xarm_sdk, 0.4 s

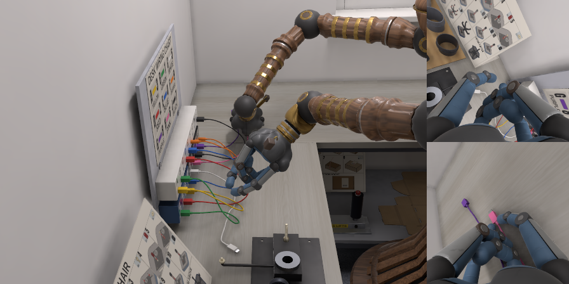R 724 -359 11, 6 -74 -67, -4 67 -74, 0, tips 0 27 137, 16 -5 177, 0 -26 93, -15 -5 177. L 671 413 244, 68 38 -63, 55 31 77, 0, tips 0 -27 137, 17 0 179, 0 26 93, -17 0 179. Base. Camera 509 1443 962, 17 -86 -49, -98 -17 -6
right.set_servo_cartesian([723.7, -359.4, 11.3, -132.5, 0.4, -175.9])
right.set_gripper_position(0)
right.move_thumb(0.0, 27.0, 136.6)
right.move_index(15.8, -5.2, 177.4)
right.move_middle(0.0, -26.1, 93.1)
right.move_ring(-15.3, -5.0, 177.4)
left.set_servo_cartesian([671.2, 413.1, 244.1, 129.2, 0.2, 119.4])
left.set_gripper_position(0)
left.move_thumb(0.0, -26.9, 136.6)
left.move_index(17.2, -0.3, 178.9)
left.move_middle(0.0, 26.0, 93.2)
left.move_ring(-17.3, -0.2, 178.9)
base.move(0.0, 0.0, 0.0)

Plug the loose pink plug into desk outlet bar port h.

right.set_servo_cartesian([723.0, -360.6, 5.1, -132.8, 0.3, -175.8])
right.move_thumb(0.0, 34.6, 120.7)
right.move_index(22.4, 13.1, 182.3)
right.move_middle(0.0, -25.0, 110.1)
right.move_ring(-24.8, 13.5, 182.1)
left.set_servo_cartesian([671.9, 412.4, 244.2, 129.2, 0.1, 119.4])
left.move_thumb(0.0, -33.9, 121.7)
left.move_index(17.8, -0.7, 178.4)
left.move_middle(0.0, 24.5, 108.6)
left.move_ring(-17.2, -0.2, 178.9)
base.move(0.0, -0.1, 0.0)
